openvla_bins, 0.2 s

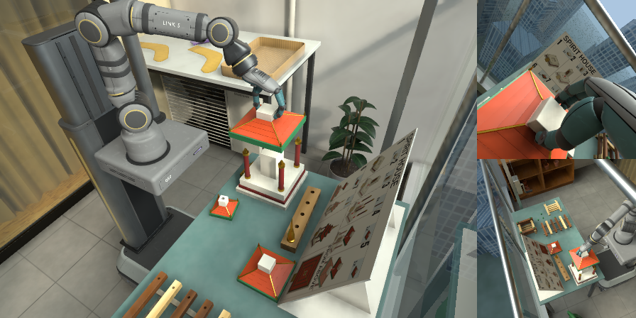R 75 -123 783, 7 76 65, 85 29 -43, 40, tips 13 13 104, 18 65 105, 3 65 105. Camera 708, -8 -75 -66

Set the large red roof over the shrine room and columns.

133 136 142 128 128 128 79 128 128 128 128 128 128 128 128 128
